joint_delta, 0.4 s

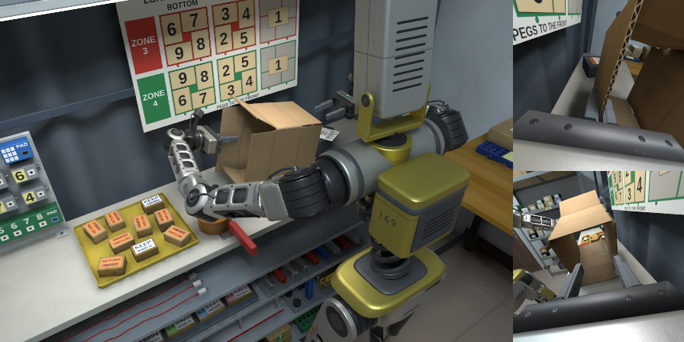R joints 53 51 -50 65 149 -80 89, 516 -226 197, 6 99 -12, 100 -6 0, 56. L joints 57 27 -38 55 118 -82 101, 572 108 180, 1 -96 -28, -100 -1 0, 3. Torso joints 455. Base. Camera -476 641 890, 70 -41 -59, -53 -85 -3

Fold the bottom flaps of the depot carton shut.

R500500500500500500500500 L597526419571432498631501 B500500500
